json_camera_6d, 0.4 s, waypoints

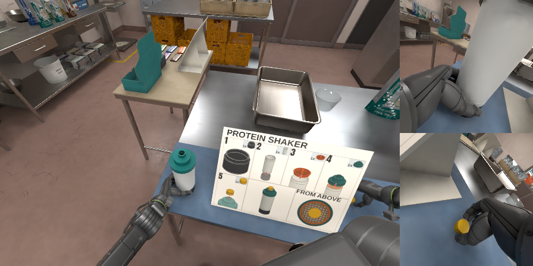R 555 239 651, 0 68 73, -31 -70 65, 38, tips 13 14 104, 18 64 105, 3 65 105, -10 65 102, -23 67 92. L -59 194 676, 76 4 64, 48 64 -60, 65, tips 13 0 104, 18 -78 105, 4 -79 105, -10 -76 102, -23 -76 91. Base. Camera 662, 0 -68 -73
{"right": {"position": [0.555, 0.239, 0.651], "rotation": [-0.949, 0.230, -0.215, -0.315, -0.696, 0.645], "gripper": 0.038, "thumb": [0.013, 0.014, 0.104], "index": [0.018, 0.064, 0.105], "middle": [0.003, 0.065, 0.105], "ring": [-0.010, 0.065, 0.102], "little": [-0.023, 0.067, 0.092]}, "left": {"position": [-0.059, 0.194, 0.676], "rotation": [0.436, -0.766, -0.473, 0.476, 0.642, -0.601], "gripper": 0.065, "thumb": [0.013, 0.000, 0.104], "index": [0.018, -0.078, 0.105], "middle": [0.004, -0.079, 0.105], "ring": [-0.010, -0.076, 0.102], "little": [-0.023, -0.076, 0.091]}, "base": [0.000, 0.000, 0.000]}

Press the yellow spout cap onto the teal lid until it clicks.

{"right": {"position": [0.555, 0.242, 0.656], "rotation": [-0.949, 0.231, -0.214, -0.315, -0.696, 0.645], "gripper": 0.026, "thumb": [0.013, 0.020, 0.104], "index": [0.018, 0.056, 0.105], "middle": [0.003, 0.059, 0.105], "ring": [-0.010, 0.057, 0.102], "little": [-0.023, 0.059, 0.092]}, "left": {"position": [-0.058, 0.195, 0.678], "rotation": [0.438, -0.766, -0.471, 0.476, 0.642, -0.601], "gripper": 0.050, "thumb": [0.011, -0.037, 0.099], "index": [0.018, -0.059, 0.105], "middle": [0.004, -0.068, 0.105], "ring": [-0.009, -0.072, 0.103], "little": [-0.023, -0.076, 0.091]}, "base": [0.000, 0.000, 0.000]}
